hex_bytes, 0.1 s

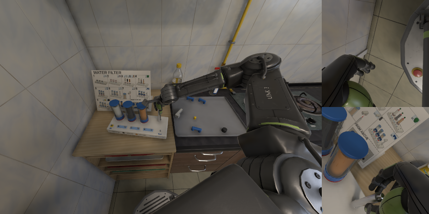R -11 471 438, 2 100 0, -35 1 94, 23, tips 15 28 125, 24 66 125, 6 66 125, -10 40 63, -22 40 58. L -236 952 -185, 54 61 -59, 69 -71 -10, 96, tips 15 12 123, 21 -106 124, 4 -106 125, -13 -107 122, -28 -104 102. Base. Head -25 45. Camera 1439, 0 71 71, 100 0 0

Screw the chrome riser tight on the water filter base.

7FD7F48047FD80561DC2B8008008008008008008008008008017F6811800800800800800800800800800000800800800800800800800800800800800800800800800800800800800800
